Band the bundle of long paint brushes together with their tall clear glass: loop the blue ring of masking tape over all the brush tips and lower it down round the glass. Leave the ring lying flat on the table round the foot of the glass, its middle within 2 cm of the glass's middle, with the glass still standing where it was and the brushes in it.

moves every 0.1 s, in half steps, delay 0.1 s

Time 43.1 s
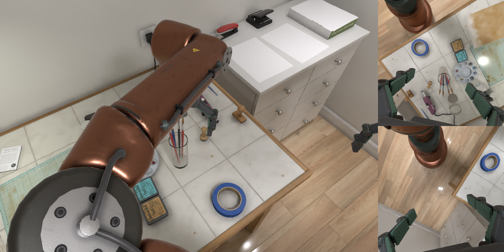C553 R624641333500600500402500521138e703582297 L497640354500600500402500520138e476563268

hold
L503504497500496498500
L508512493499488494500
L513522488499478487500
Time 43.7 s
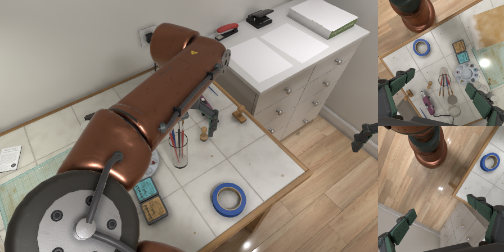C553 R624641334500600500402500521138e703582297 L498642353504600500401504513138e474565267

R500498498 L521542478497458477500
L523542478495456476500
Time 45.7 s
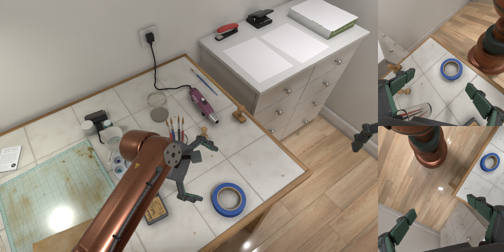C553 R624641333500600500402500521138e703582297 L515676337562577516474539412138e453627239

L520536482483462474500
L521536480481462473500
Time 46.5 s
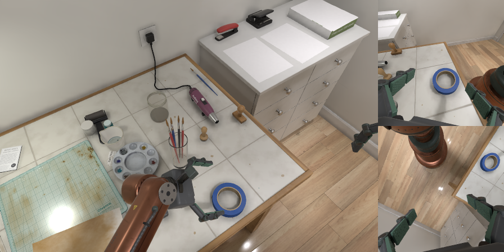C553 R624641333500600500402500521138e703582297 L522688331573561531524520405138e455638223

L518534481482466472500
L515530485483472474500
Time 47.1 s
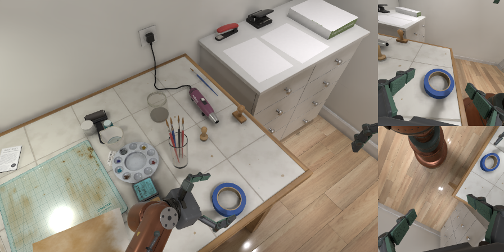C553 R624641333500600500402500521138e703582297 L525695328576550541547501412138e458644215

hold
L502502500
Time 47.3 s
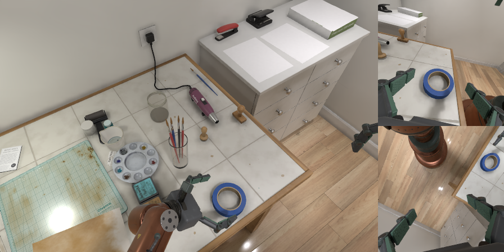C553 R624641333500600500402500521138e703582297 L525695328576550541548500412138e458644214

L509514504
L517530508
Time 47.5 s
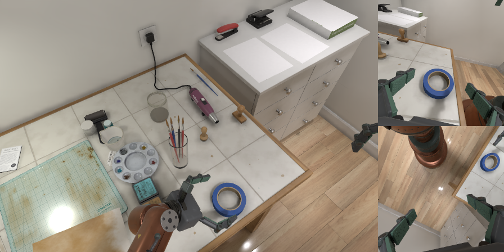C553 R624641333500600500402500520138e703582297 L526696328576550541548500412138e458644215

L528546514
L533558517
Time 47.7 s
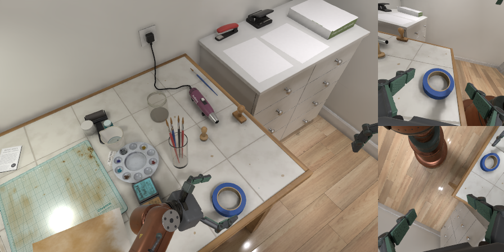C553 R624641333500600500402500520138e703582297 L527698329576550541547500412138e458646217

L535556518
L530552515
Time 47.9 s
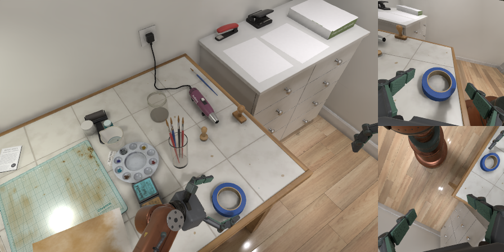C553 R624641333500600500402500520138e703582297 L530703330576550541547500412138e459649219

L522538511
L515526507500500500460
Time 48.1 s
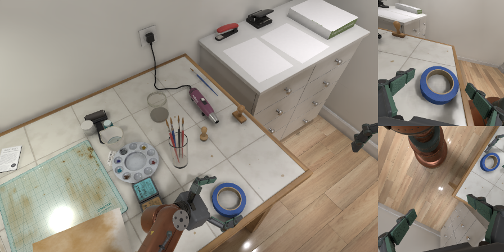C553 R624641333500600500402500520138e703582297 L532707332576550541547500412138e460651221

L511516504500500500460
L506510501500500500460
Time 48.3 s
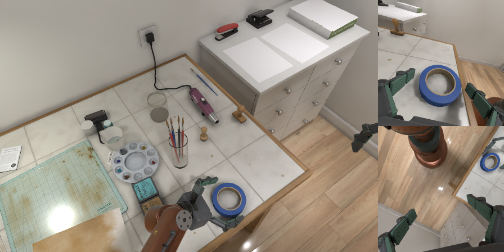C553 R624641333500600500402500520138e703582297 L534709332576550541547500412136e460652222

L504506501500500502460
L502502500500500500460
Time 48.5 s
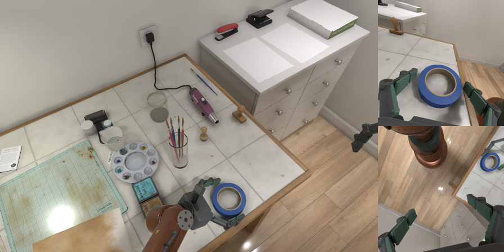C553 R624641333500600500402500520138e703582297 L534710333576550541547500412121e460653222

L502500500500500500460
L500498500500500500490
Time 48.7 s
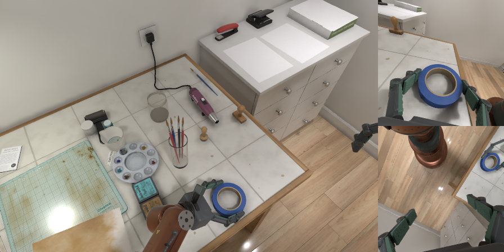C553 R624641333500600500402500521138e703582297 L534710333576550541547500412110e460653222

L500498500500500500490
L500498500500500500490
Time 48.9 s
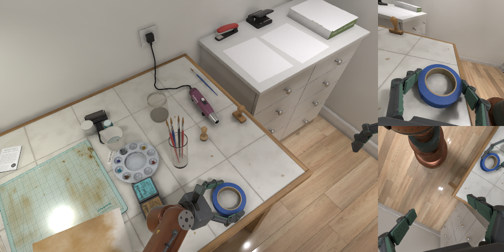C553 R624641333500600500402500521138e703582297 L534710333576550541547500412110e460653222

hold
hold
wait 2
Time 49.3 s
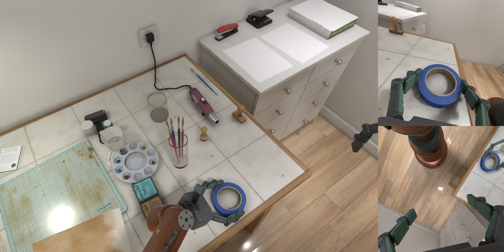C553 R624641333500600500402500521138e703582297 L534710333576550541547500412110e460653222

L500474498
L500446500
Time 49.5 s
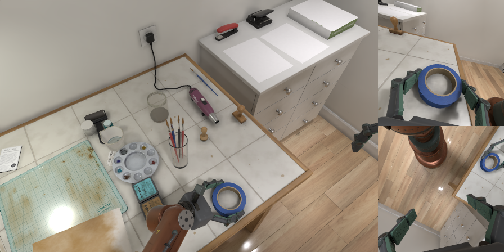C553 R624641333500600500402500521138e703582297 L534710333576550541547500412110e460652222

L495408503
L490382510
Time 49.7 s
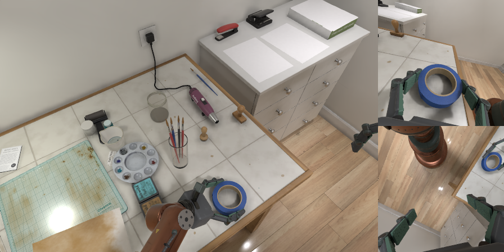C553 R624641333500600500402500520138e703582297 L534703333576550541548500412110e459648222

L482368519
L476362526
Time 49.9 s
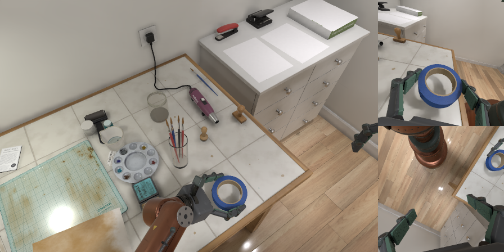C553 R624641333500600500402500521138e703582297 L532693334576550541548500412110e457643222

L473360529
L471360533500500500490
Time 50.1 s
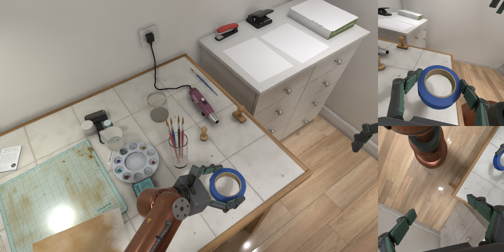C553 R624641333500600500402500521138e703582297 L530681337576550541548500412100e455638224

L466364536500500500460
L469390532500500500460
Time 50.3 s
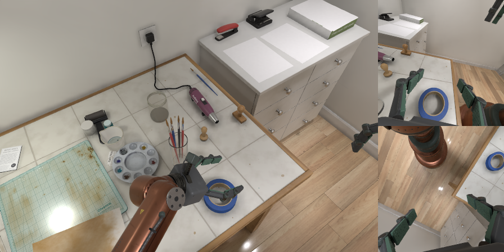C553 R624641333500600500402500521138e703582297 L527670339576551541548500412097e454635225

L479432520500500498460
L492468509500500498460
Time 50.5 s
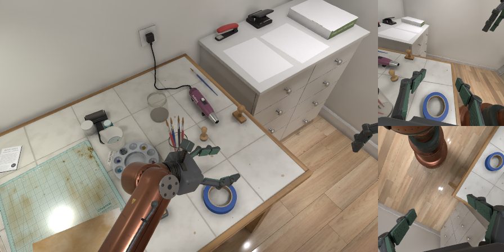C553 R624641333500600500402500521138e703582297 L525663342576551541548500412081e454632227

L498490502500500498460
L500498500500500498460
